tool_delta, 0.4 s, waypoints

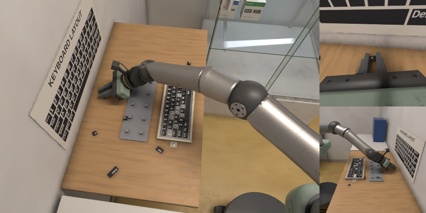R -230 783 506, -85 53 -6, -7 0 100, 15. Base. Camera 1652, -1 87 49, 100 1 0

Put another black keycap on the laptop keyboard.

R503481458500499499485 B499500500
